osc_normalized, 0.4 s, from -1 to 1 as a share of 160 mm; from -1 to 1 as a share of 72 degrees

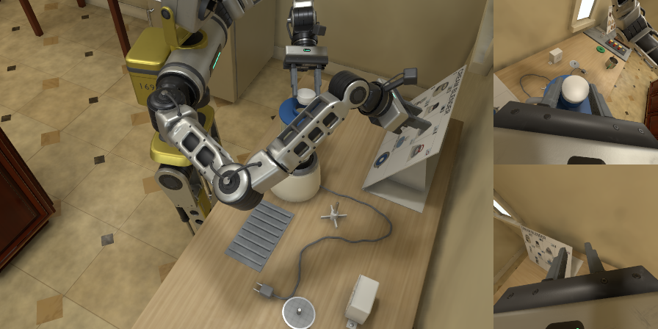R 626 -197 443, 80 32 -51, 36 -93 0, 34. L 373 -73 370, 18 -85 -49, -96 -25 8, 48. Base. Camera 400 -886 1047, -15 62 -77, 98 21 -1

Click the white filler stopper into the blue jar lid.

[0.000, 0.000, 0.000, 0.000, 0.000, 0.000, 0.39, -0.015, -0.025, -0.139, -0.003, 0.002, 0.000, 0.35, 0.000, 0.000, 0.000]
